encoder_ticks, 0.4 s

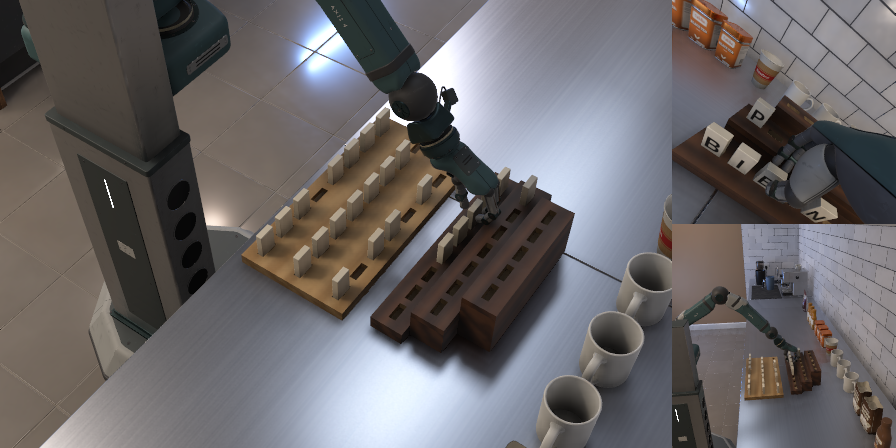R joints 89 47 90 4 8, 85 -660 930, 8 -2 -100, -10 -100 1, 22, tips 15 28 125, 24 64 126, 6 65 125. Torso joints 685. Base. Camera -867 -1091 2099, 52 39 -76, 58 -81 -2
3066,2585,3076,2098,2136,22,15,28,125,24,64,126,6,65,125,685,0,0,2048

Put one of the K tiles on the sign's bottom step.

3066,2568,3080,2111,2136,27,15,26,125,23,68,125,6,68,125,685,0,0,2048
